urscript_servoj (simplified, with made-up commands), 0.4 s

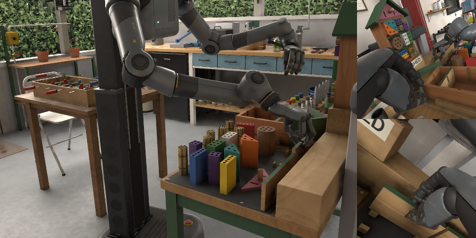R joints 19 31 -39 79 -12 -46 70, 660 -240 72, 24 -5 -97, 94 -23 25, 3, tips 16 38 123, 24 57 125, 6 58 124, -13 40 60. L joints 18 33 0 89 93 -78 -44, 570 204 210, -7 -53 -85, -52 74 -42, 10, tips 17 -34 123, 25 -60 124, 6 -60 125, -14 -60 121. Torso joints 785. Base. Camera 702 -1224 441, -38 88 -29, 92 39 -3
right: servoj([0.3338, 0.5388, -0.6775, 1.3708, -0.2020, -0.8093, 1.2226])
right: rq_move(246)
right: set_thumb([0.016, 0.038, 0.123])
right: set_index([0.024, 0.057, 0.125])
right: set_middle([0.006, 0.058, 0.124])
right: set_ring([-0.013, 0.040, 0.060])
left: servoj([0.3162, 0.5756, -0.0039, 1.5505, 1.6232, -1.3666, -0.7746])
left: rq_move(229)
left: set_thumb([0.017, -0.034, 0.123])
left: set_index([0.025, -0.060, 0.124])
left: set_middle([0.006, -0.060, 0.125])
left: set_ring([-0.014, -0.060, 0.121])
set_torso([0.785])
set_base([0.000, 0.000, 0.0000])

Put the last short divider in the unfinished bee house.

right: servoj([0.3585, 0.6393, -0.6448, 1.6040, -0.0555, -0.9924, 1.1313])
right: rq_move(254)
right: set_thumb([0.017, 0.047, 0.120])
right: set_index([0.024, 0.052, 0.123])
right: set_middle([0.006, 0.054, 0.123])
right: set_ring([-0.013, 0.041, 0.057])
left: servoj([0.3167, 0.5762, -0.0033, 1.5509, 1.6239, -1.3675, -0.7734])
left: rq_move(230)
left: set_thumb([0.016, -0.034, 0.124])
left: set_index([0.024, -0.060, 0.125])
set_base([0.000, 0.000, 0.0001])
